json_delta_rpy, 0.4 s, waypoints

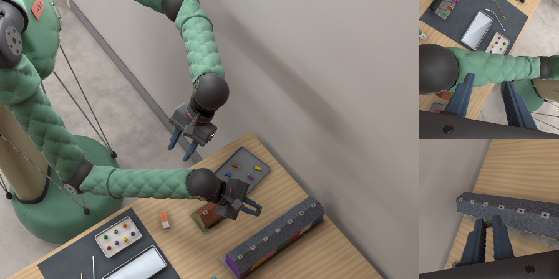R 777 -551 211, 76 -10 -64, -40 -85 -35, 11. L 557 -470 423, -38 -27 -88, -77 62 15, 40. Camera 564 -1170 1587, 5 53 -84, 100 -5 4

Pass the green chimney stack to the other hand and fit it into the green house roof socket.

{"right": {"position": {"x": 64.0, "y": -9.5, "z": -45.7}, "rotation": {"roll": -2.8, "pitch": 16.5, "yaw": -15.4}, "grip": 0.00}, "left": {"position": {"x": -0.2, "y": -0.2, "z": 0.0}}}
